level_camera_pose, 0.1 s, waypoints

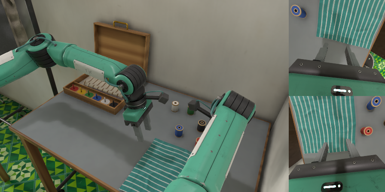R 173 560 444, -25 96 12, 43 0 90, 51. L 0 563 529, 19 98 -9, -44 0 -90, 49. Base. Camera 676, 0 61 79, 100 0 0
R543640361475596512543500590051 L500641382519598491456500410049 B500500500

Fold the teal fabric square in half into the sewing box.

L500641382518598491455500411049 B500500461
